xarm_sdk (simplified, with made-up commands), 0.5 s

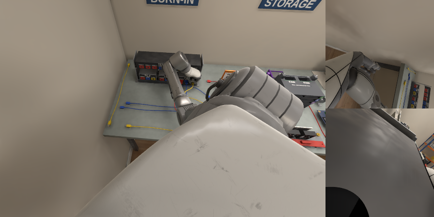R 386 -650 56, 2 -6 -100, -78 -63 3, 0, tips 17 41 132, 17 65 135, 7 49 68, -11 46 60. L 205 229 51, 33 -93 16, -67 -11 74, 104, tips 9 10 133, 25 -112 135, 6 -113 135, -11 -113 131. Base. Head -47 59. Camera 95 -45 751, 36 -38 -85, -73 -69 0
right.set_servo_cartesian([385.6, -649.9, 55.9, 178.5, -3.3, -51.0])
right.set_gripper_position(0)
right.move_thumb(17.1, 41.0, 132.3)
right.move_index(16.8, 64.7, 135.4)
right.move_middle(7.2, 48.6, 67.9)
right.move_ring(-10.9, 46.5, 59.8)
left.set_servo_cartesian([204.5, 228.9, 50.8, 78.0, -41.1, 27.3])
left.set_gripper_position(850)
left.move_thumb(8.8, 9.9, 133.1)
left.move_index(24.9, -112.5, 134.8)
left.move_middle(6.5, -112.6, 135.3)
left.move_ring(-11.4, -113.3, 131.3)
base.move(0.0, 0.0, 0.0)
head.move(-46.6, 58.6)

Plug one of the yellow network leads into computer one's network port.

right.set_servo_cartesian([390.0, -656.2, 55.6, 178.5, -1.8, -51.2])
right.move_thumb(24.5, 88.0, 102.6)
right.move_index(31.4, 9.8, 94.4)
right.move_middle(7.2, 48.4, 68.1)
right.move_ring(-10.9, 46.4, 59.8)
left.set_servo_cartesian([205.4, 227.9, 50.9, 78.2, -41.1, 27.1])
base.move(-0.1, 0.2, 0.0)
